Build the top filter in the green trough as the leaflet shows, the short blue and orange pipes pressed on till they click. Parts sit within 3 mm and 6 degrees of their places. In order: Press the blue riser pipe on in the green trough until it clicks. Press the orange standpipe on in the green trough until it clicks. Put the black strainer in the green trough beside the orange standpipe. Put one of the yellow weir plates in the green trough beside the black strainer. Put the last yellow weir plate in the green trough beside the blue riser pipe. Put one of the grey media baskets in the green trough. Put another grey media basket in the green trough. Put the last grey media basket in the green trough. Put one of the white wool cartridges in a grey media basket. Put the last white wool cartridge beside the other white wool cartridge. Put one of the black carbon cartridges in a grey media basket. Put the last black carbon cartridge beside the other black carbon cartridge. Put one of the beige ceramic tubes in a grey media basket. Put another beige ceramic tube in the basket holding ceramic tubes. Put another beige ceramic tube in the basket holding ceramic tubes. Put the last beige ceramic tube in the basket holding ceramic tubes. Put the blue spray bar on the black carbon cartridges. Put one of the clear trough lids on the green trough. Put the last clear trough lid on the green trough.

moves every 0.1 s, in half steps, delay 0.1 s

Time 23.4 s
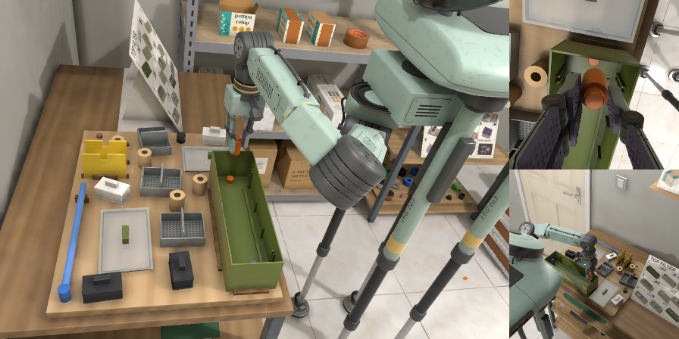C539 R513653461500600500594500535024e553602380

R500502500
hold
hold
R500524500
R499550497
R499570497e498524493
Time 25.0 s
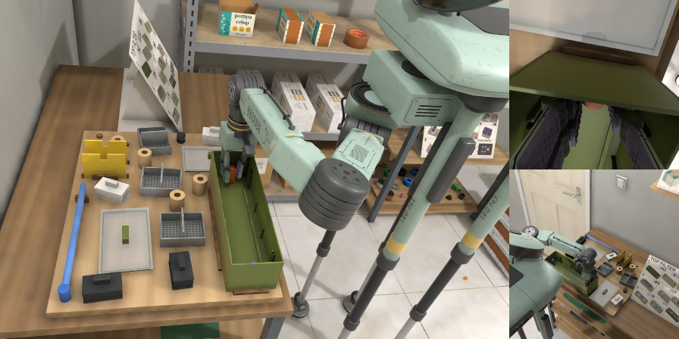C539 R513677460500600500594500535024e551613378

R500506500
R500512500
R500518500
R498522499
hold
hold
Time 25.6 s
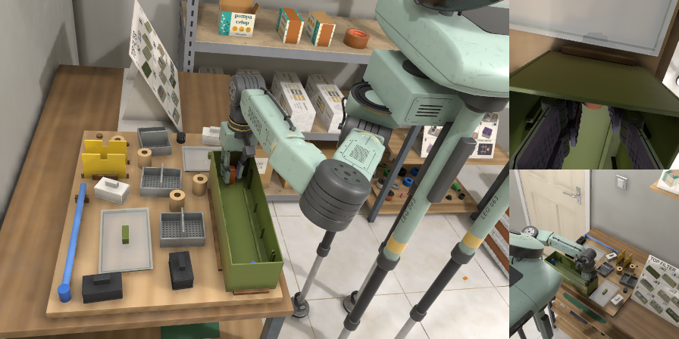C539 R513678460499600500594500535025e551614378

R498510499e497494503
R500502500
R500496500
R498492499
hold
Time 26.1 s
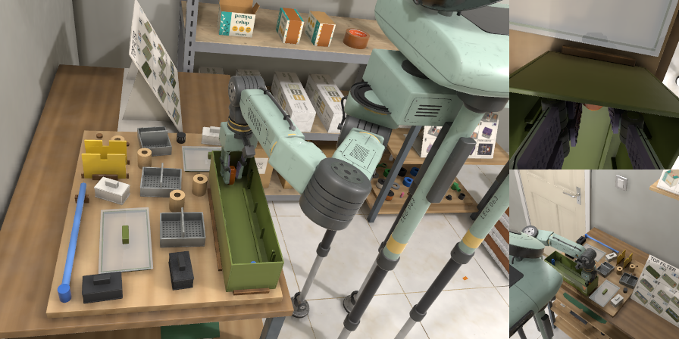C539 R513678460500600500594500534024e551613378

R500496500
hold
hold
R500502500
R500506500
